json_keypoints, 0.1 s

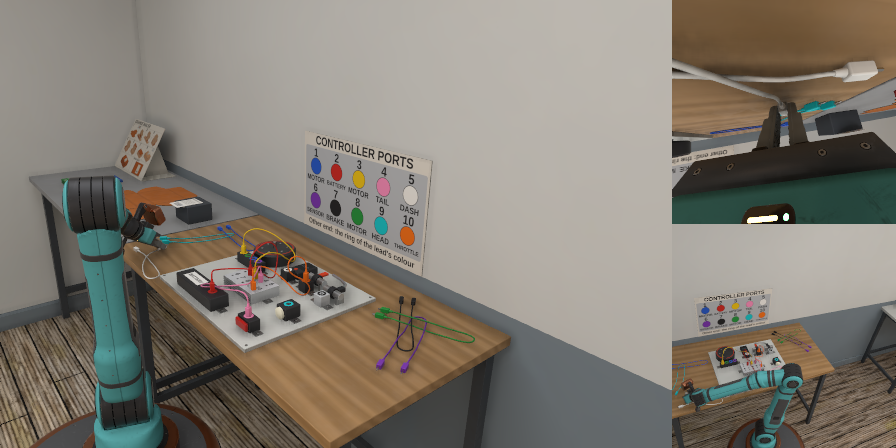R 424 388 24, 74 15 -66, -20 98 0, 12. Base. Camera -463 -1189 725, 72 61 -33, 66 -75 3
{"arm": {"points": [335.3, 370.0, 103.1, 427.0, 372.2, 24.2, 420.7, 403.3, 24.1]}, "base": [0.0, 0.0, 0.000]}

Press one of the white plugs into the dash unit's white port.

{"arm": {"points": [344.8, 369.6, 147.4, 428.4, 364.4, 60.9, 427.3, 384.4, 61.0]}, "base": [-0.1, -0.1, 0.000]}
